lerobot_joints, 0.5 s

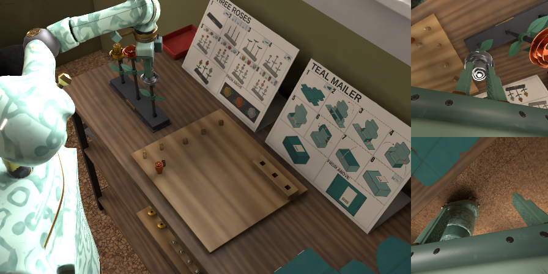R joints 96 57 -79 92 131 -123 76, 521 -355 226, 0 0 -100, 0 -100 0, 110. L joints 138 103 -116 102 132 -132 -142, 329 578 214, -1 1 -100, 19 98 1, 23. Torso joints 295. Base. Camera 312 -566 1127, 11 67 -73, 99 -17 -1
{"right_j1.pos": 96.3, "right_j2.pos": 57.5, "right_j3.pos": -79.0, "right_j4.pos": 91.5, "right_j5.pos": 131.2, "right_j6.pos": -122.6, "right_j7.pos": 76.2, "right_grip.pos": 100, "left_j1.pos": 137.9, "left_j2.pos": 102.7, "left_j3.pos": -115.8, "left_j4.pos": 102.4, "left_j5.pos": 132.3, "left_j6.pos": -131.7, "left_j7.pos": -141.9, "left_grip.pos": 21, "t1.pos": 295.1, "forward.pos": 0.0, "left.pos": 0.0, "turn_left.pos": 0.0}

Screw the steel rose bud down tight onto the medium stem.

{"right_j1.pos": 96.3, "right_j2.pos": 57.4, "right_j3.pos": -79.0, "right_j4.pos": 91.5, "right_j5.pos": 131.2, "right_j6.pos": -122.6, "right_j7.pos": 76.2, "right_grip.pos": 100, "left_j1.pos": 140.4, "left_j2.pos": 103.0, "left_j3.pos": -117.9, "left_j4.pos": 102.4, "left_j5.pos": 132.3, "left_j6.pos": -132.6, "left_j7.pos": -147.1, "left_grip.pos": 0, "t1.pos": 295.2, "forward.pos": 0.1, "left.pos": 0.0, "turn_left.pos": 0.0}
